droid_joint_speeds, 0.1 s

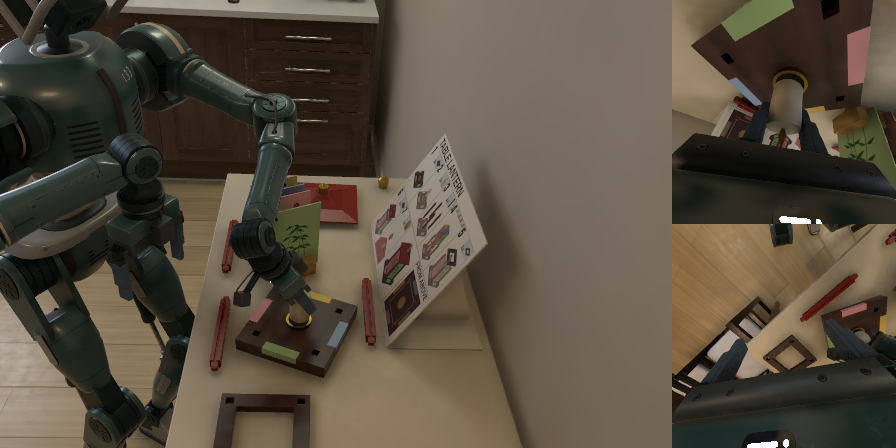R joints 94 51 -82 121 -83 98 -109, 375 -182 240, 0 0 -100, 0 100 0, 110. L joints 84 0 -105 67 -113 93 -49, 534 36 85, 25 42 -87, -87 50 0, 39. Torso joints 414. Base. Camera 981 -742 895, -37 73 -57, 88 48 5

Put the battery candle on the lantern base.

[0.00, 0.00, 0.00, 0.00, 0.00, 0.00, 0.00, 0.00, -0.04, 0.00, -0.02, -0.01, -0.02, -0.03, 0.02, 0.74, 0.000, 0.000, 0.000, 0.00]
